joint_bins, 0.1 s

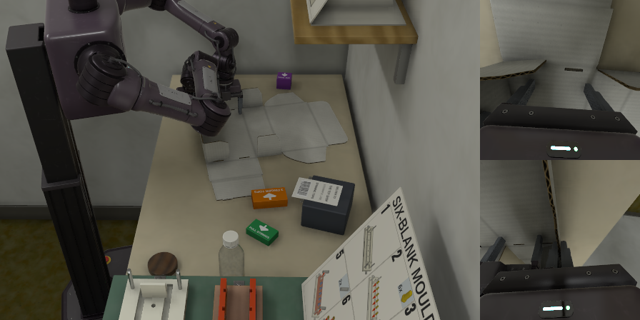R joints 58 1 -88 87 -60 -31 73, 349 204 70, 7 42 -90, -100 7 -5, 3. L joints 71 46 -97 91 -69 -14 40, 461 230 20, 0 0 -100, 100 -6 0, 96. Torso joints 836. Base. Camera 132 -1415 1174, 17 75 -64, 97 -24 -2

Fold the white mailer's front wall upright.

128 128 128 129 127 128 129 0 137 122 124 119 126 136 126 222 127 128 128 128
